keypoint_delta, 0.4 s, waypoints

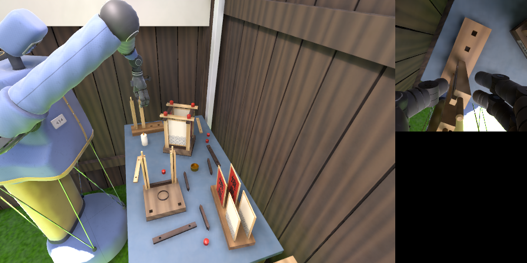R -333 621 1125, 0 100 0, 65 0 -76, 37, tips 0 -30 176, 15 29 178, -15 29 178. Base. Camera 1626, 3 60 80, 100 -5 0

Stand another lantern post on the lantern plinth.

R499510500498501504504501497t500500500i500500500m500500500 B500500500
